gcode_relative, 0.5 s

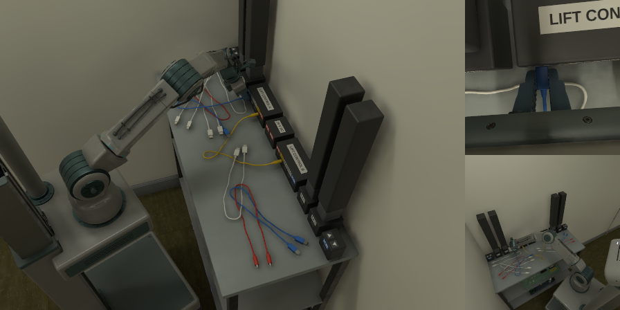R 752 154 39, 40 -13 -91, -32 -95 -1, 14. Base. Camera -1 -788 1168, 37 50 -78, 81 -59 0

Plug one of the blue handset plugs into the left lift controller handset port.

G91 G1 X-1.0 Y2.4 Z0.8 A0.1 B0.0 C0.2 S28.7
M100 (base) 0.1 0.0 -0.1
